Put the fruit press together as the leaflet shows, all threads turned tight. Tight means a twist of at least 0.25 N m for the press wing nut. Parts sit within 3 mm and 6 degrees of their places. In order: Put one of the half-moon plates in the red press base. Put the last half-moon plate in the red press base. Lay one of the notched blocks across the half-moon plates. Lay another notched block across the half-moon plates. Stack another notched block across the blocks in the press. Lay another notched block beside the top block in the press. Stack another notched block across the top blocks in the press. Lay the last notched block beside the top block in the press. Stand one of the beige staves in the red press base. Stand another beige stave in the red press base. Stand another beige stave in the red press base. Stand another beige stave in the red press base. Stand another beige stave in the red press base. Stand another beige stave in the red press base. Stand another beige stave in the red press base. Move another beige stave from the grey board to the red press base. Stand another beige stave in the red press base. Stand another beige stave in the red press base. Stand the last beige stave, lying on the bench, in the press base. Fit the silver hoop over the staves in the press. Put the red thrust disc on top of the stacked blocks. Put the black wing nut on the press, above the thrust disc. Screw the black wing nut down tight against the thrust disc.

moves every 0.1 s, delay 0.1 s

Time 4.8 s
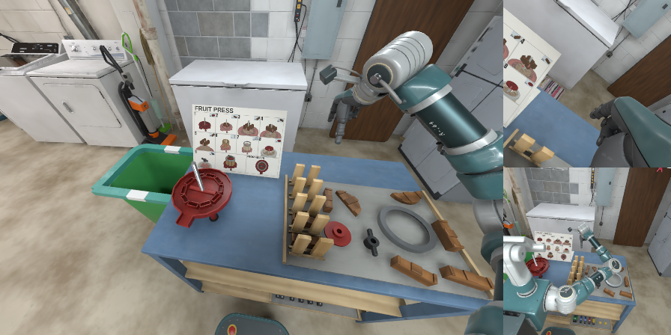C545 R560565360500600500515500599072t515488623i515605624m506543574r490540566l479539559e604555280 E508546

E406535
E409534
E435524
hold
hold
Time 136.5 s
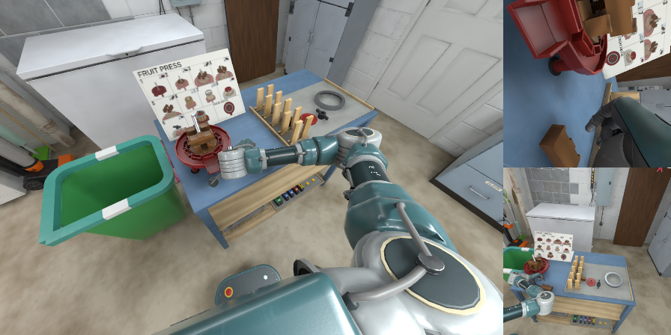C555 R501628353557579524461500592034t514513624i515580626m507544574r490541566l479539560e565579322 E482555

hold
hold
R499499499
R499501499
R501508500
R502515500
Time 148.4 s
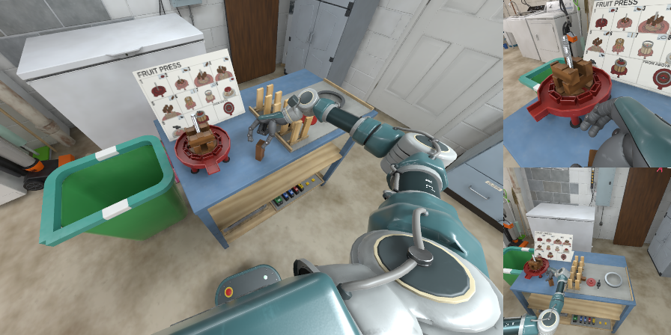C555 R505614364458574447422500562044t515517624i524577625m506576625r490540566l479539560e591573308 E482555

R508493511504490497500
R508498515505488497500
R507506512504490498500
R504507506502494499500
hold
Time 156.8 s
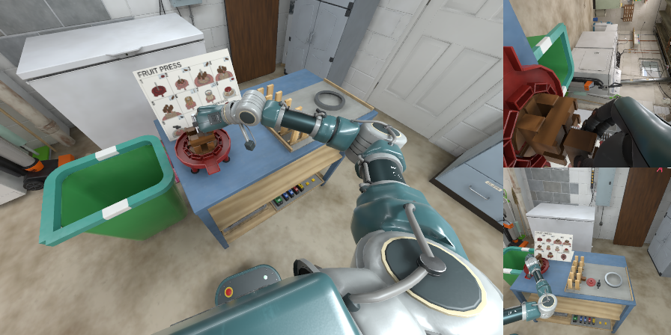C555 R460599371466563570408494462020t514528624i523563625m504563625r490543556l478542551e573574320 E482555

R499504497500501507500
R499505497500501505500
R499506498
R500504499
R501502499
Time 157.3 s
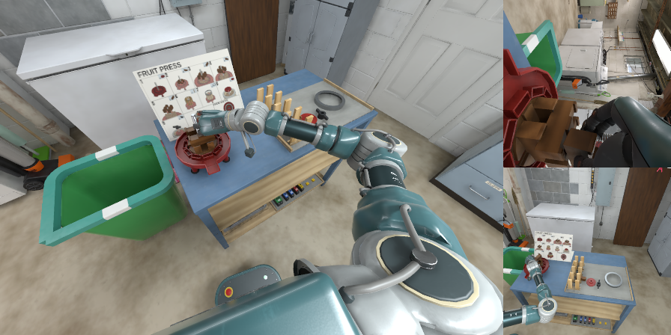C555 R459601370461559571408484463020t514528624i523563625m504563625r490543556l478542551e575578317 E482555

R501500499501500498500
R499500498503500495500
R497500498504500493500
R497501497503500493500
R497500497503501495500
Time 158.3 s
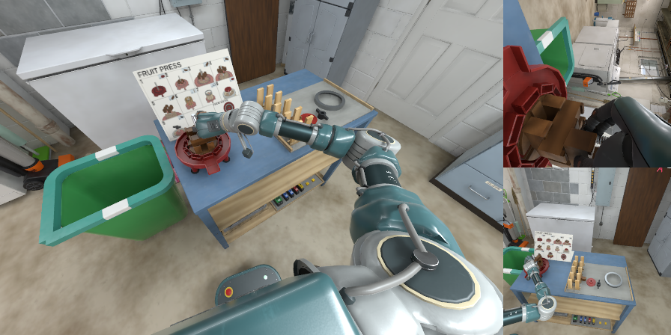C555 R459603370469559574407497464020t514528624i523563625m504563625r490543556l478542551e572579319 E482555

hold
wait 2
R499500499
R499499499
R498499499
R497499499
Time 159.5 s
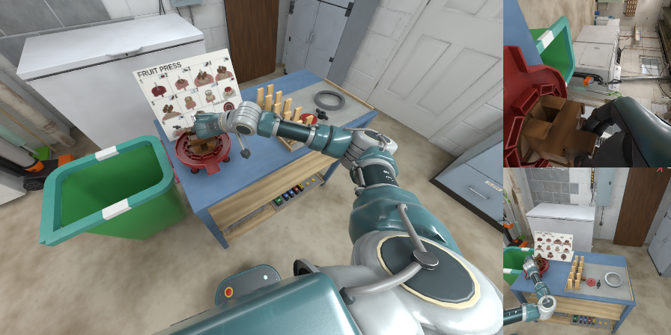C555 R458603370469560574407497464021t513527624i523563625m505563625r490543556l478542551e571579319 E482555

Rt500499500i499502500m499502500
Rt500499500i500502500m500502500
Rt500495500i500505500m500506500r500499501l500499501
Rt501496500i501505500m501505500r500499502
Rt501498500m502504500r500500505l501498505
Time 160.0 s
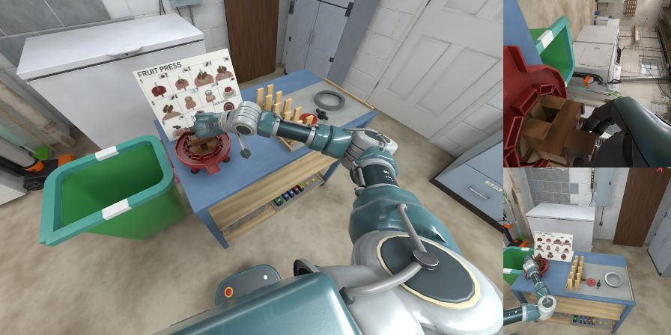C555 R458603370469559574407497464028t513524624i523567625m504567626r490542556l478542551e571579319 E482555

Rr500499504l500499504
R500498498t501501500r500499507l501499506
R500488498
R499475499r500499504l501499503
R499462499r500500502
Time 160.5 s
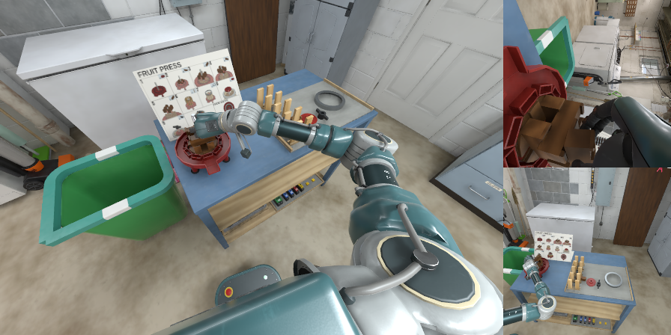C555 R458601370469559574407497464034t515522624i523570625m506571626r490541564l479539558e572578319 E482555

R499457499l500500501
R499460499r500500501
R499469498
R499482498
hold
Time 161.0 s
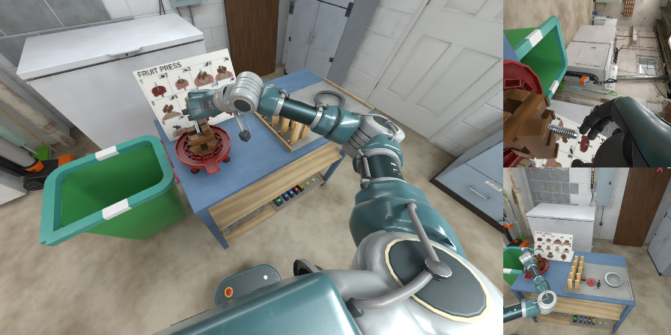C555 R458583370469559574407497464033t515522624i523571625m506571626r490540566l479539559e571570323 E482555

hold
hold
B501498501
B503493503
B506485507
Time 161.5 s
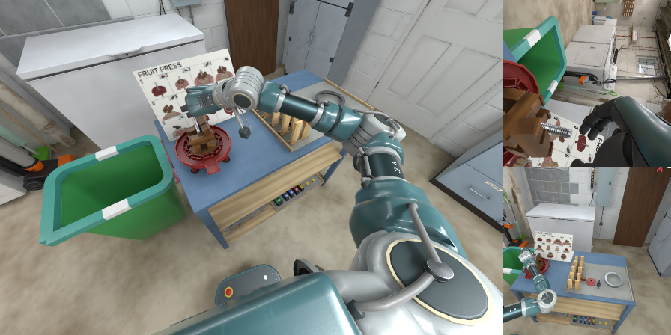C554 R458581370469559574407497464033t515522624i523571625m506571626r490540566l479539559e571569323 E482555

B509476511
B512468514
B515461517
R500499499 B517456519
B519451522
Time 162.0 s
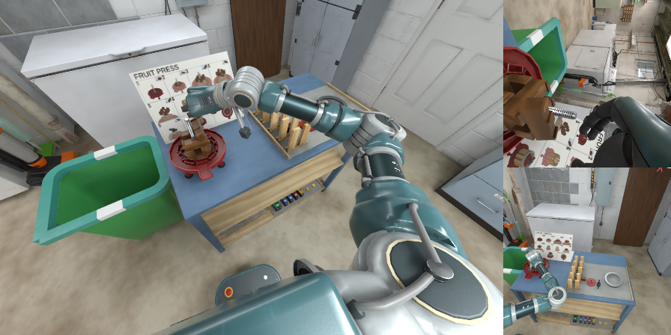C554 R458581370469559574407497464033t515522624i523571625m506571626r490540566l479539559e570569321 E482555

B520448523
B521446525
B522445525
B522446525
B521447524
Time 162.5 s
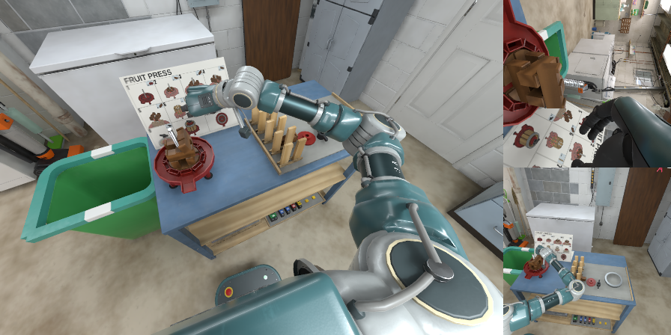C555 R458581370469559574407497464033t515522624i523571625m506571626r490540566l479539559e569569320 E482555

B520450522
B518454520
B516459518
B513465516
B510473513
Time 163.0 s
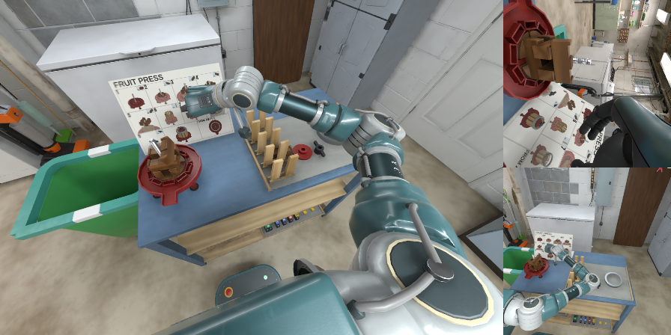C555 R458581369469559574407496464033t515522624i523571625m506571626r490540566l479539559e570569323 E482555

B507481509
B504489505
hold
hold
hold
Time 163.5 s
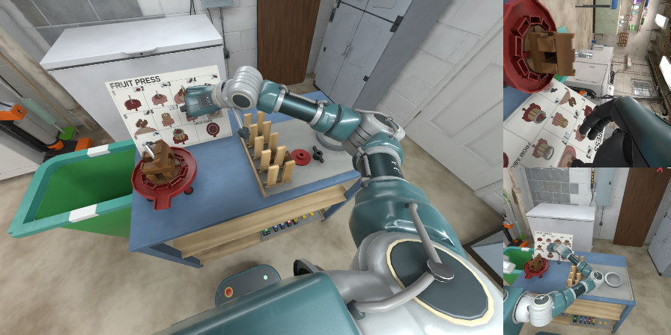C555 R457581369469559574407497464033t515522624i523571625m506571626r490540566l479539559e570569323 E482555

hold
hold
R508496498497505499500t500497500i500503500m500503500
R516493497493512498500
R528495496489520497500
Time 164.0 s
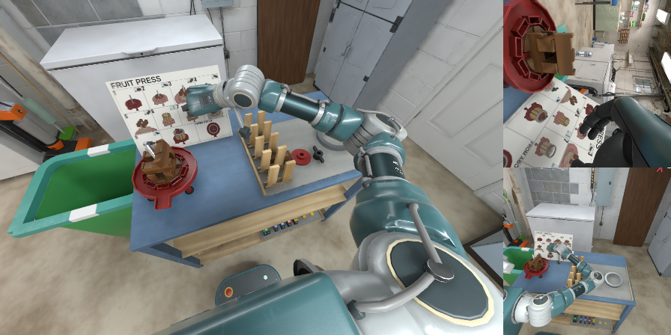C555 R460580369473562574405496468036t515521624i523572625m506573626r490540566l479539559e571569323 E482555

R536502496485525496500
R542506497483528497500
R543506498482529499500
R543507497481530501500
R543507497482530503500
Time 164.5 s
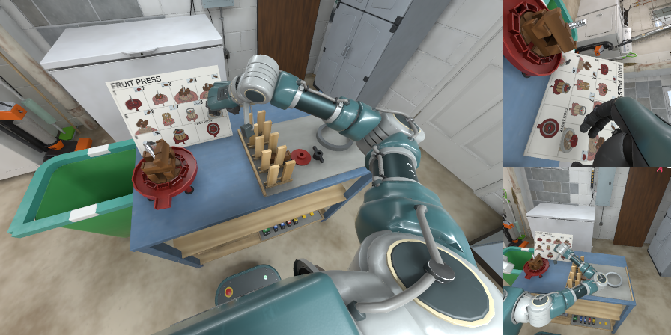C555 R481583368506581558401497514039t515520624i523574625m506574626r490540566l479539559e577567320 E482555

R544507498483530505500
R546507498483529506500
R546507498483529508500
R546508498485529510500e529493478
R547509498487530511500
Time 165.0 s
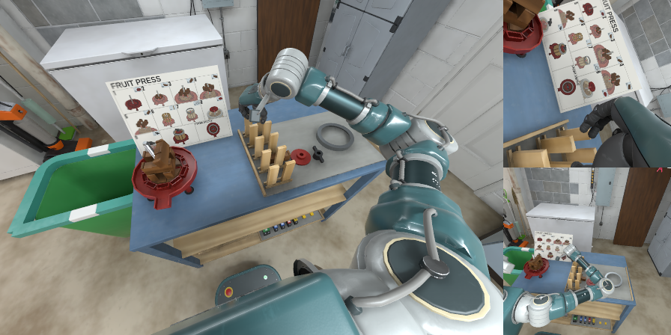C555 R505588366516596524422498563039t515520624i523574625m506574626r490540566l479539559e588565313 E482555

R548511497488530513500
R548517497489529514500
R547525497490528515500
R540536497492524513500
R532545497495519510500
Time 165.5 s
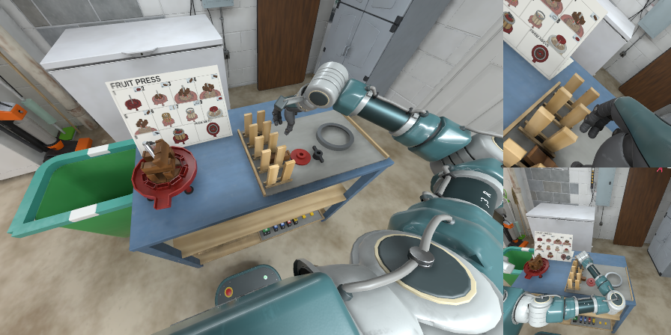C555 R528597364497600500463499593039t515520624i523574625m506574626r490540566l479539559e604561296 E482555

R520553498497513507500
R510555498499507504500
R503548498
R500537498
R499521498
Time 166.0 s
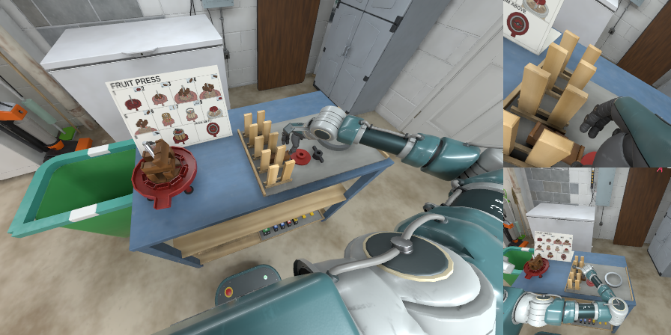C555 R535622363488599497478500598039t515520624i523574625m506574626r490540566l479539559e610561288 E482555

hold
hold
hold
R498506503
R497513505500499500500
R497518504
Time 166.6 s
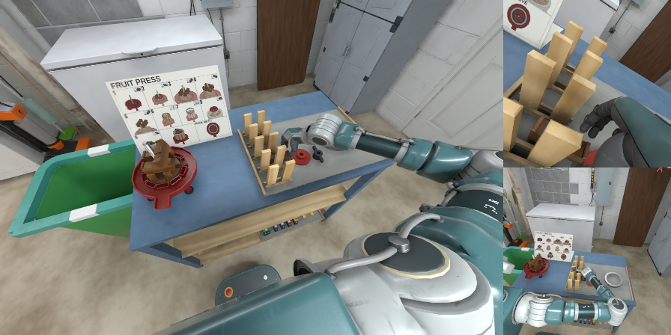C554 R535627364488599497478500598039t515520624i523574625m506574626r490540566l479539559e609563289 E482555

R498516501
R499510499
hold
hold
Rt500504500i500497500m500496499
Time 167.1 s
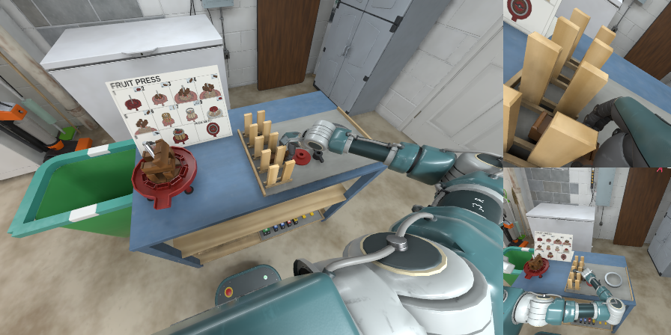C555 R535633365488599497477500597039t515520624i523574625m506574626r490540566l479539559e607567290 E482555

Rt500506500i500495500m500494499
Ri500495500
Rt500505500i500495500m500495500
Rt500504500i500495500m500496500
Rt500504500i500495500m500496500
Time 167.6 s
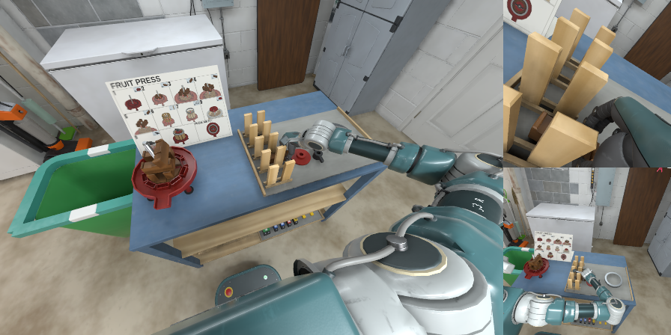C555 R535633365488599497477500597026t515526624i523567625m506567625r490540566l479539559e607566290 E482555

Rt501500500i500495500m500495500
Rt501506498i500497499m500498499r500500499
Rt502519494i499492497m500493497r500500497l500500498
Rt503531489i498488496m500490495
Rt503531488i498486495m500487494r500500497l501500497
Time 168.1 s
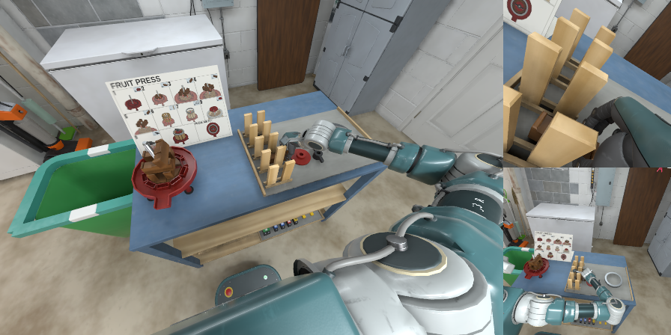C555 R535633365488599497477500597021t515528624i524564625m506565625r490540564l479539558e607566290 E482555

Ri498485495m499486494r500500497
Rt503529489i498484495r500500497l501501498
Rr500500497l500500498
Rr500500497l500500498
R499497498
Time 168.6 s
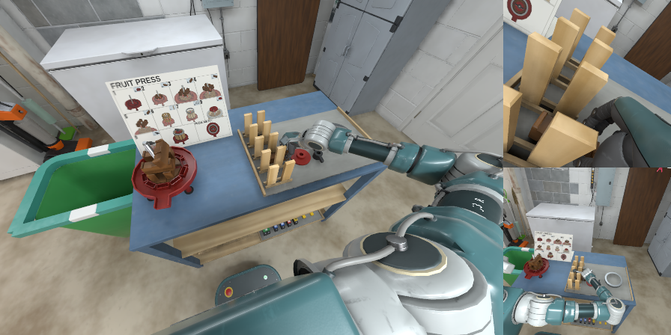C555 R535633365488599497477500597020t515529624i524564625m506565625r490540560l479540555e607566290 E482555

R499486498r500501497l500501498
R499472499
R499457500
R498448499500499500500i498484494r499501499l500501498
R493442498500497500500e502484501
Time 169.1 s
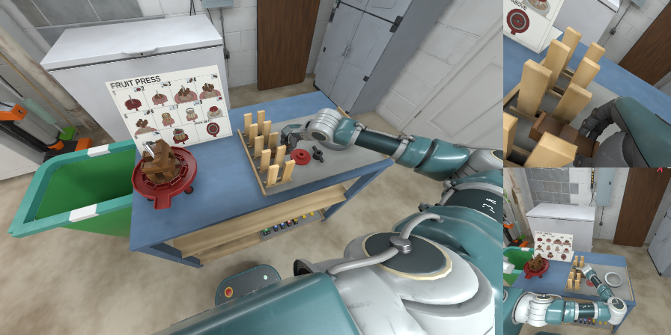C555 R534621365488599497477500597020t515529624i524564626m506565625r491541557l479541552e609563289 E482555

R485442497500495500500e497490507
R471446495500491500500r500502499e489500517
R458453493500486500500e482507526
R447463492500482500500e475511533
R439472490500479500500e467512538
